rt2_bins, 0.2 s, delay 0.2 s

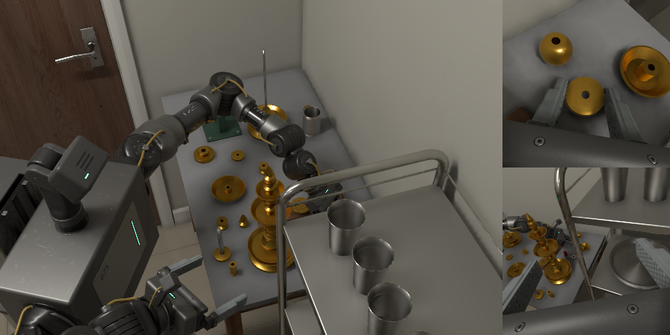R 392 -89 1209, 51 79 -35, 85 -53 5, 110. L 578 419 776, 68 -27 -68, -37 -93 0, 43. Base. Camera 626 -594 2112, -20 64 -74, 97 24 -5

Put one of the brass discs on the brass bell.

0 128 128 128 128 128 128 0 118 137 156 128 128 134 177 128 128 128
